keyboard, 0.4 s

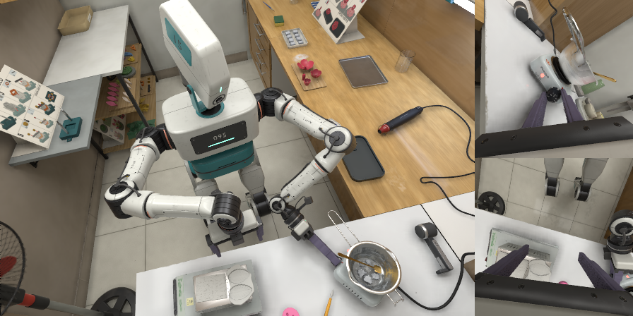R -93 828 276, 0 100 0, 95 0 32, 128. L 217 956 257, 66 32 -68, -10 -86 -50, 37. Base. Camera 990, -10 80 59, 99 12 0

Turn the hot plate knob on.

L> a1 r1 w1 i22 e10 l23 x4
